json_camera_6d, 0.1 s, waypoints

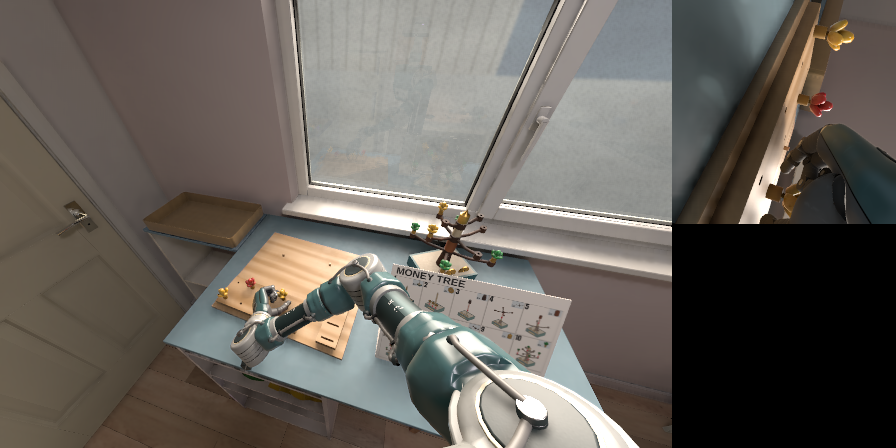R -184 248 753, 54 -6 84, -78 -42 47, 29, tips 15 17 124, 15 78 126, 6 43 74, -10 41 64, -21 40 58. Base. Head -30 40. Camera 1616, 0 -76 -64
{"arm": {"position": [-0.184, 0.248, 0.753], "rotation": [-0.323, 0.907, 0.269, -0.779, -0.416, 0.468], "gripper": 0.029, "thumb": [0.015, 0.017, 0.124], "index": [0.015, 0.078, 0.126], "middle": [0.006, 0.043, 0.074], "ring": [-0.010, 0.041, 0.064], "little": [-0.021, 0.040, 0.058]}, "base": [0.000, 0.000, 0.000], "head": [-0.524, 0.697]}

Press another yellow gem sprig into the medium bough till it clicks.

{"arm": {"position": [-0.184, 0.248, 0.753], "rotation": [-0.327, 0.906, 0.269, -0.779, -0.419, 0.466], "gripper": 0.029, "thumb": [0.016, 0.016, 0.125], "index": [0.015, 0.078, 0.126], "middle": [0.006, 0.044, 0.074], "ring": [-0.010, 0.041, 0.066], "little": [-0.021, 0.039, 0.060]}, "base": [0.000, 0.000, 0.000], "head": [-0.516, 0.697]}
